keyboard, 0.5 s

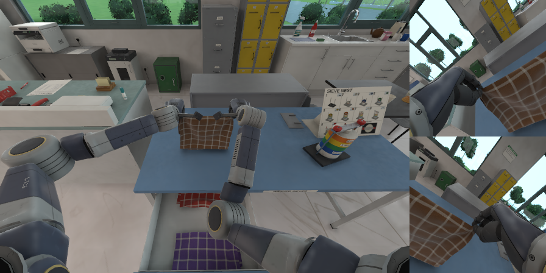R 130 417 567, 0 89 45, 0 -45 89, 0, tips 18 51 120, 24 58 126, 4 50 123, -13 49 122, -28 51 109. L -108 416 566, 0 89 46, 0 46 -89, 0, tips 17 -49 121, 21 -59 127, 5 -51 124, -13 -50 121, -28 -51 110. Base. Head 0 44. Camera 1476, 0 70 72, 100 0 0

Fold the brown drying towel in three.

R> a1 f16 s50 i1 L> d1 f16 s50 i1
